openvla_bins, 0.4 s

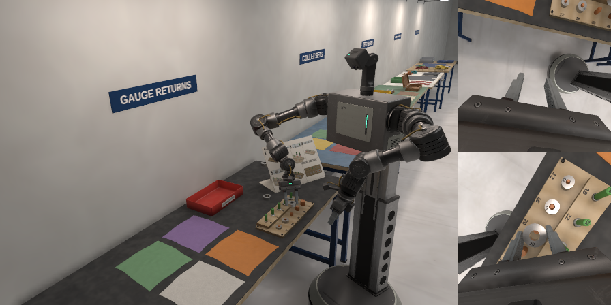R 337 271 1801, 11 99 -3, -99 10 -12, 44. L 440 281 1413, -21 82 53, 62 -30 72, 42. Base. Camera 985, -5 -94 -34

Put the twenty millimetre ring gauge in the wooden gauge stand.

128 140 131 128 128 128 85 128 128 128 128 128 128 98 128 128 128
